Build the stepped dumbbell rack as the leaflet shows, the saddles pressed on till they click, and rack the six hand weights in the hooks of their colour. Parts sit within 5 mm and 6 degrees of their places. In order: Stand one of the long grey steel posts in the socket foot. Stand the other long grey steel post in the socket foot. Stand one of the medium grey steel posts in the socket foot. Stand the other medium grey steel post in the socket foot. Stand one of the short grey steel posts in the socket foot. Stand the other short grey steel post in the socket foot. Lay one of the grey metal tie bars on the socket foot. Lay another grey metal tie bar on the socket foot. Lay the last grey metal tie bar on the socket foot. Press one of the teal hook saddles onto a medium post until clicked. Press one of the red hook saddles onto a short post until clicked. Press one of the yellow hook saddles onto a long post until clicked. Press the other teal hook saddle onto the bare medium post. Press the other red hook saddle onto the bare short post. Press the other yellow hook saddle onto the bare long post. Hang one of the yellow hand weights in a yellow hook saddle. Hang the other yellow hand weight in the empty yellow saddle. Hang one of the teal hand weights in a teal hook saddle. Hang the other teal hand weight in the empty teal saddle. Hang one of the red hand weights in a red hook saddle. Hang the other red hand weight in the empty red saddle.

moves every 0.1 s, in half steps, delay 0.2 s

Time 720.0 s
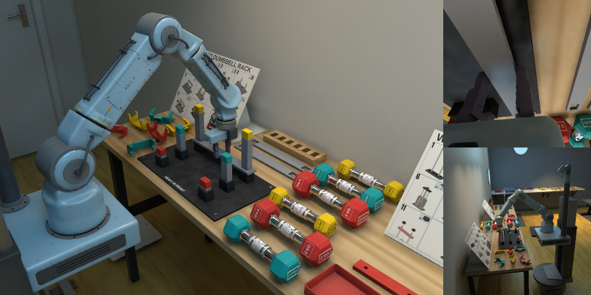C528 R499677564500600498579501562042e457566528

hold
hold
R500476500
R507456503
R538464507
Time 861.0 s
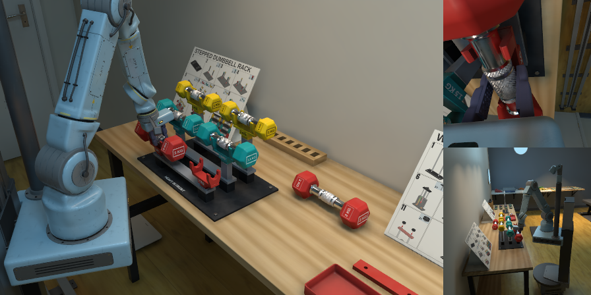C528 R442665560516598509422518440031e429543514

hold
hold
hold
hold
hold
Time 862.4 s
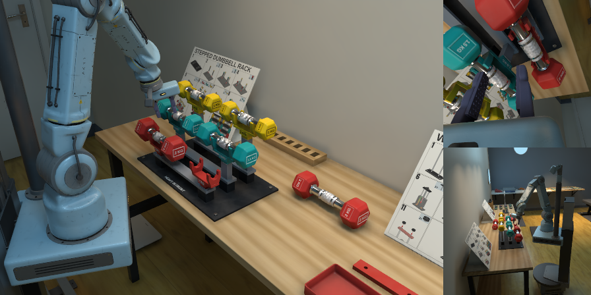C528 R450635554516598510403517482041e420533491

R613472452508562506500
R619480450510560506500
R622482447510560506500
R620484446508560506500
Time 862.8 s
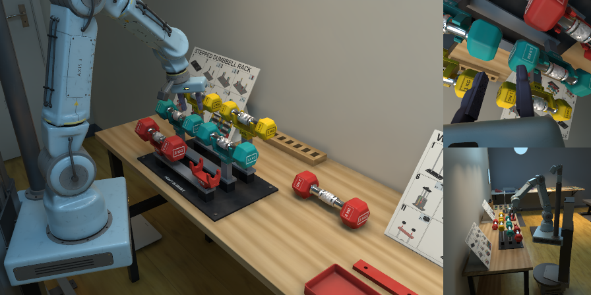C528 R473628544515598509405512529041e422533486

R619486450508560506500
R619486450508558506500
R619484448508558506500
R622484447508560506500
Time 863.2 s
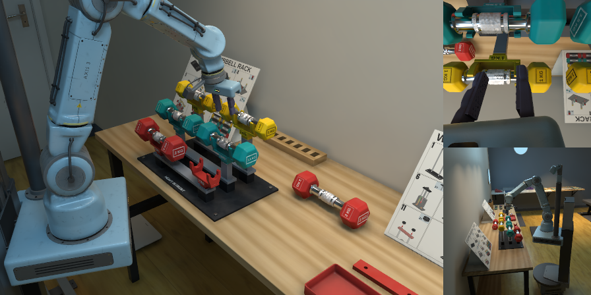C528 R499624533515598510427504568041e431535485

R621486449508560506500
R619486450508560506500
R619484448511560505500
R618486447511558505500
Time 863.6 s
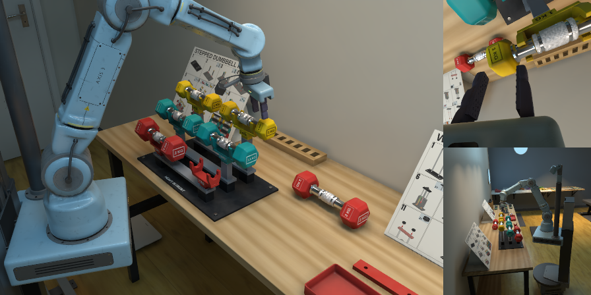C528 R525621522514599509464497593041e445540486

R617492449508560506500
R613506452508562506500
R608522454508562506500
R598548457510562506500
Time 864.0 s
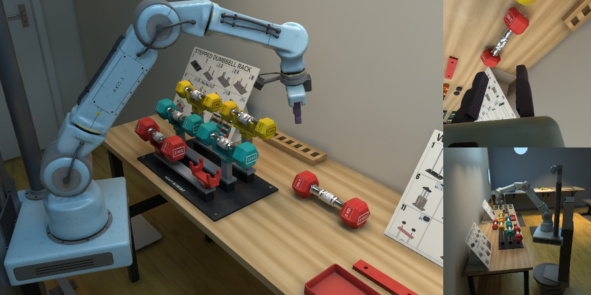C528 R550619511514599509509489599041e462551487

R584576466510560506500
R560600475509556504500
R542618483507550503500
R524626490507542505500
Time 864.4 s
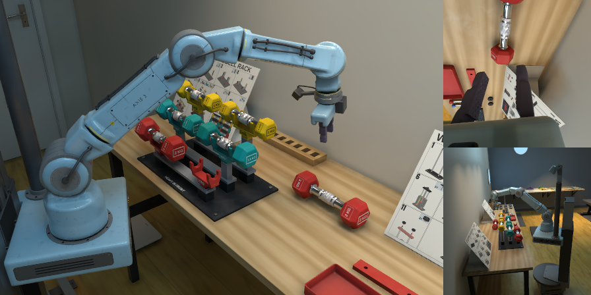C528 R570631502514599510552485584041e480568487

R510626498505536504500
R500606500504526502500
R497574501502518501500
R498538499502510501500
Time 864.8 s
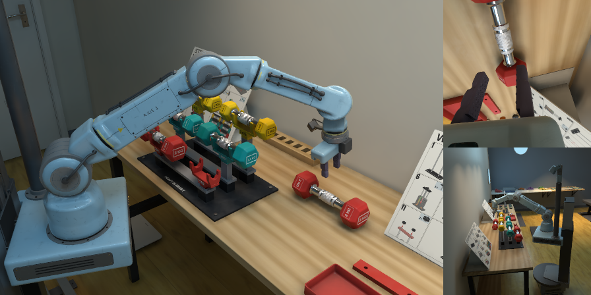C528 R574658500513599509575484564041e489581489

hold
R500500500
hold
R500504500
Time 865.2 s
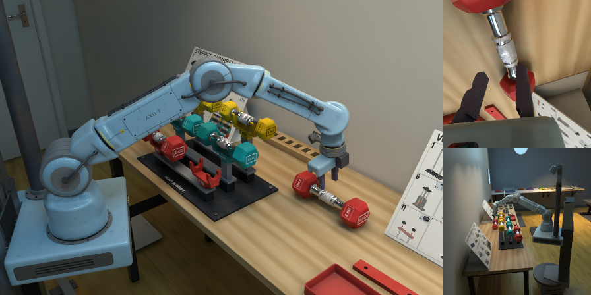C528 R574665500514599510579483559041e491584490

R501518503
R503534503
R505546504
R507552505
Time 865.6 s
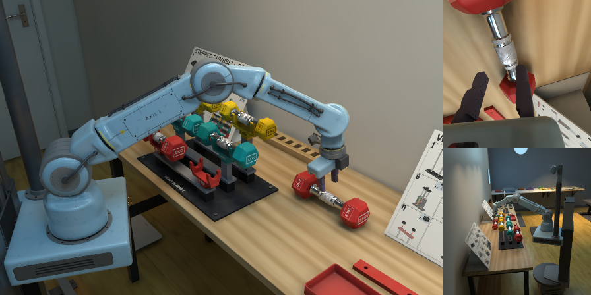C528 R574667500514599510579483559041e491585490

R507550505
R507546505
R504534502
R500524500
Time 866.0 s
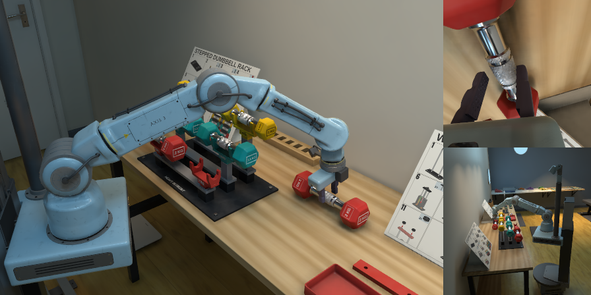C528 R575678501514599510579483559041e494592491

R498510499
hold
hold
R500500500500500500460
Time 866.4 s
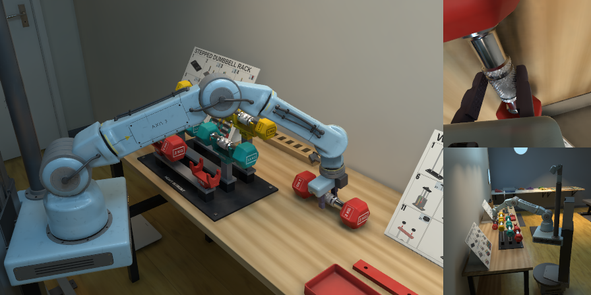C528 R576682502514599510579483559041e495595491

hold
hold
hold
hold
hold
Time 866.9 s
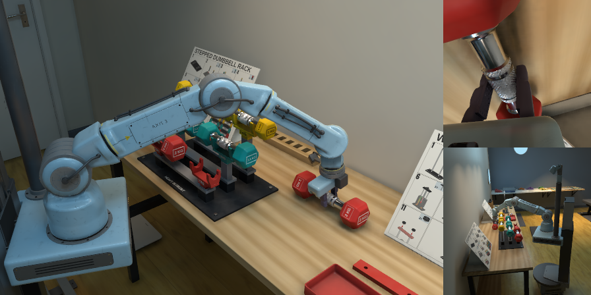C528 R576682502514599510579483559031e495595491

hold
hold
R490478492
R477454482
R453434463
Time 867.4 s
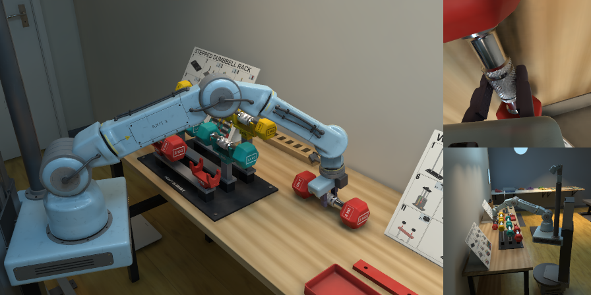C528 R576682502514599510579483559031e495595491

R433424448
R423418440
R422420439
R422426439
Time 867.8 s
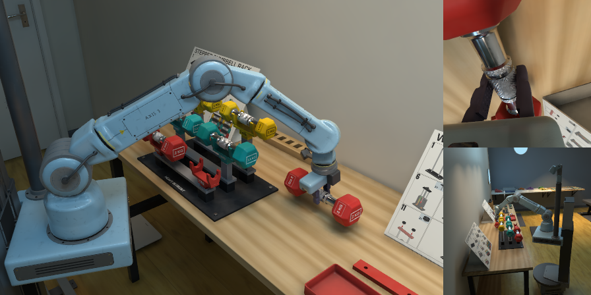C528 R567674495514598510579483559031e489581487

R422436439
R425436440
R425434440
R423434440499498502500
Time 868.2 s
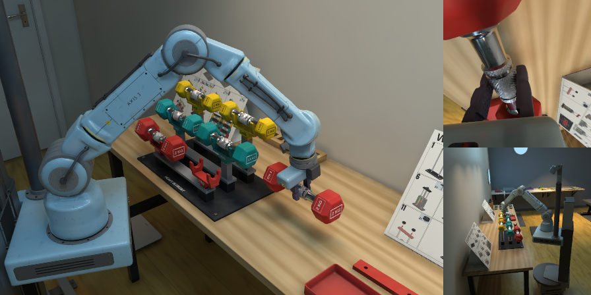C528 R550662481514598510579483559031e476562479

R423436440
R423436441
R420438449
R416446478
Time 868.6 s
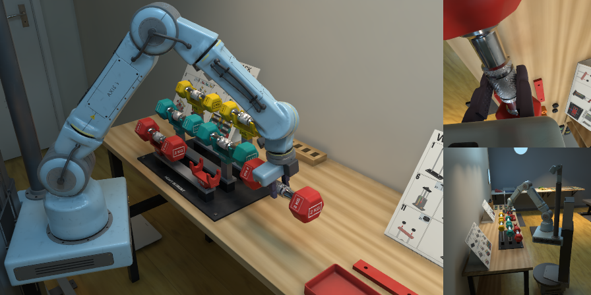C528 R533651469514599511578483560031e462549472

R411458515
R417474554
R427486576
R433492587
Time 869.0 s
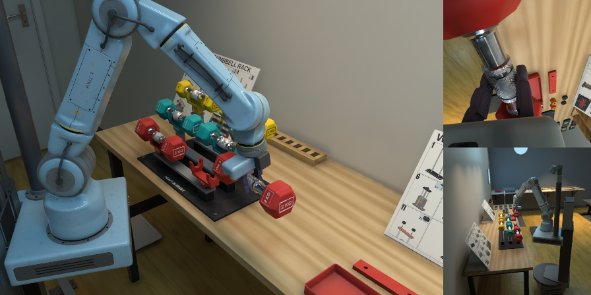C528 R515642464514598510579483559031e446539470

R431492586
R429492587
R431494586499496502500
R431494586
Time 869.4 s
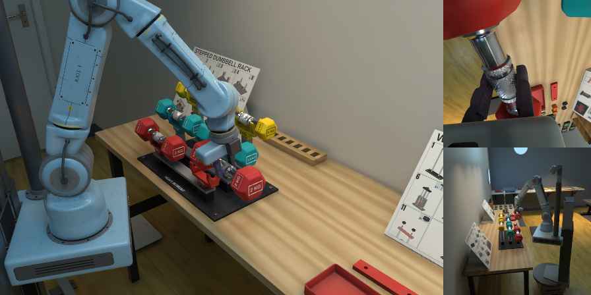C528 R500642481514598510579483559031e434535475

R437498584
R456516584
R482534579
R507542561
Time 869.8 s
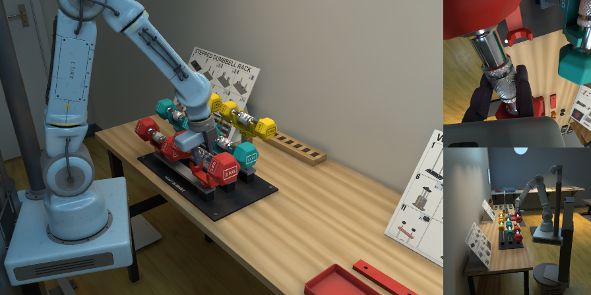C528 R486643500514598510578483560031e426533479

R519536536
R516516513
hold
hold
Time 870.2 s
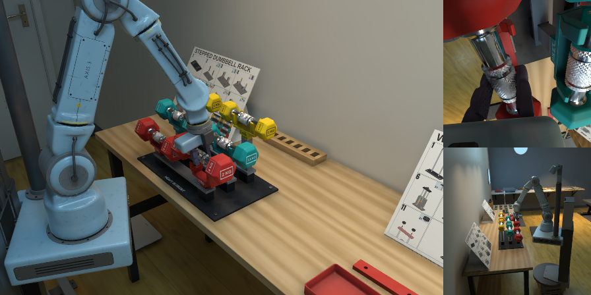C528 R486654514514599510578483560031e435537488

R501488498
R501492498
R501502498501500503500
R501512498
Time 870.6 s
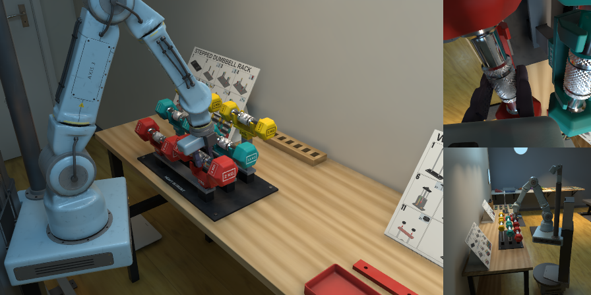C528 R487655514514599510578483560031e436537489

R502520496500500504500
R497520497
R497514497
R498508499
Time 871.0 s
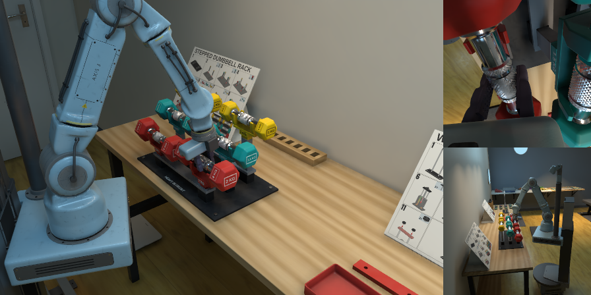C528 R487659514513599511578483560031e441539490

R498504499
R496502498
hold
R498502499
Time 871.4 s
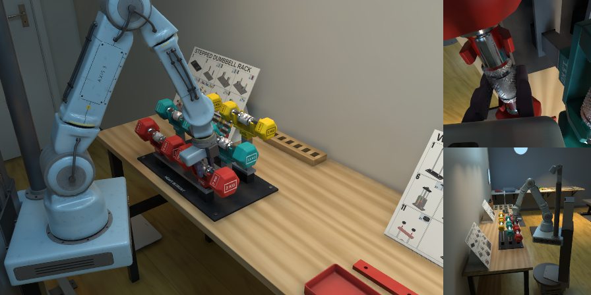C528 R487663514512599511578484560031e445541491

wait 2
R502508501500500500510
R502504501
R501502503
hold
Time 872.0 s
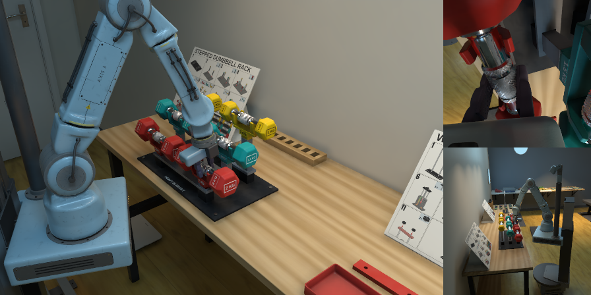C528 R487663514512599511578483560031e445541491

R500498500
hold
hold
hold
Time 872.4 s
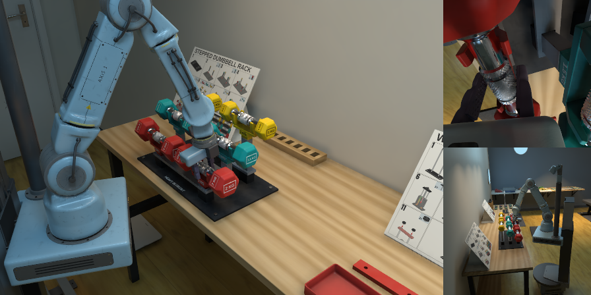C528 R488664514512599511578484560041e445541491

R497474497
R492446492
R478418484497500501500
R469404476496500505500
R463394469495500507500
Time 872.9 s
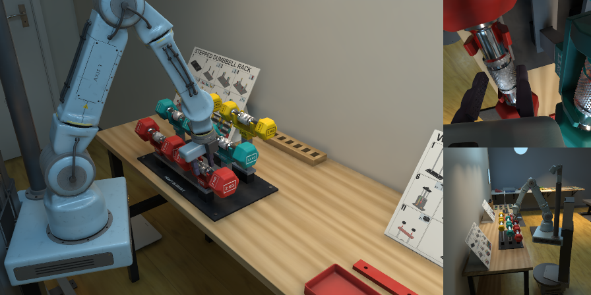C528 R487658513512599511578484560041e440539489

R464396467492500508531
R470414474493500506500
R475438481496500505500
R487466490
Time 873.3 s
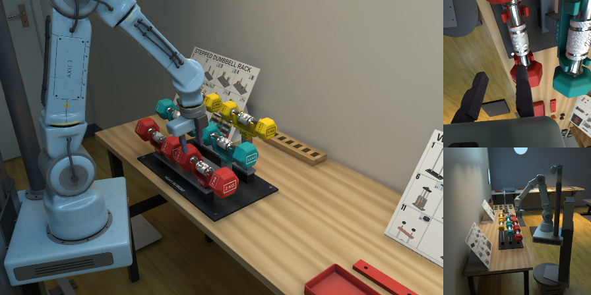C528 R480636508508599507579489561042e419531478

hold
hold
hold
hold
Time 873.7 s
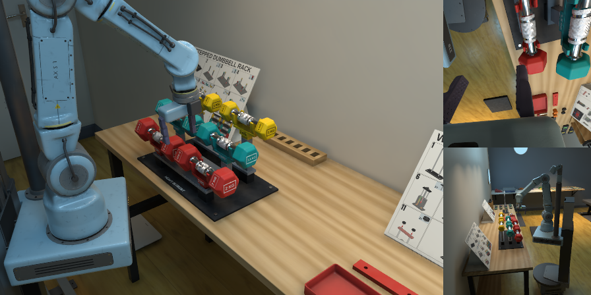C528 R476628505506600506579492561072e412530474

hold
hold
hold
hold
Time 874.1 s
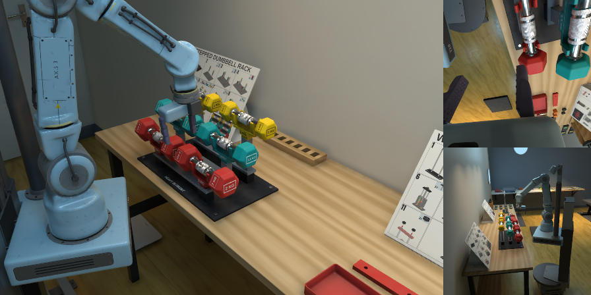C528 R476628505506600506579492561072e412530474

hold
hold
hold
hold
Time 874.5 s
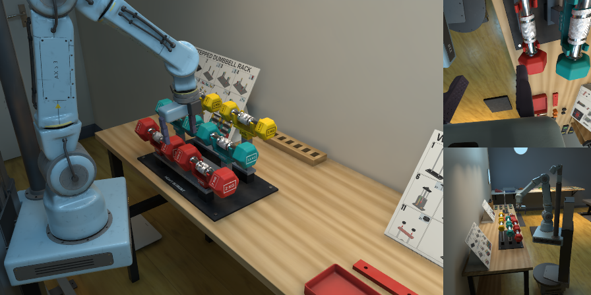C528 R476628505506600506579492561072e412530474

done
